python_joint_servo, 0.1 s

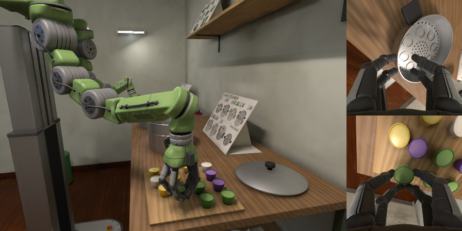R joints 41 22 30 48 137 123 76, 476 -546 909, 0 0 -100, 94 33 0, 34, tips 18 -25 146, 18 25 147, -18 8 147, -18 -8 147. L joints 60 -5 57 52 158 130 -133, 391 527 944, 35 -22 -91, 77 -48 41, 29, tips 18 23 146, 18 -23 146, -18 -23 146, -18 23 147. Torso joints 792. Base. Camera 365 -1035 1242, 18 96 -21, 98 -19 -2
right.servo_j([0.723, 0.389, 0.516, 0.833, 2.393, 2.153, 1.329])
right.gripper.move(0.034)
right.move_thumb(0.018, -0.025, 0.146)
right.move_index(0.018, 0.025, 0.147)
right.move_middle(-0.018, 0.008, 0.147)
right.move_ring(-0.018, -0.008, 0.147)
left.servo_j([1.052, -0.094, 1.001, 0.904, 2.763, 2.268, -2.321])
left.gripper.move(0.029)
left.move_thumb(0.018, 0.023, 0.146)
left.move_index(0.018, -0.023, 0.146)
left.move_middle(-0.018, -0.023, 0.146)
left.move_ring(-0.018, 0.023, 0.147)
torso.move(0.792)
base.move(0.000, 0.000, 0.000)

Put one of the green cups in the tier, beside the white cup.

right.servo_j([0.658, 0.247, 0.719, 0.912, 2.233, 2.396, 1.234])
right.gripper.move(0.020)
right.move_thumb(0.018, -0.019, 0.144)
right.move_index(0.018, 0.016, 0.144)
left.servo_j([1.053, -0.093, 1.000, 0.902, 2.763, 2.268, -2.322])
left.move_index(0.018, -0.022, 0.146)
left.move_ring(-0.018, 0.023, 0.146)
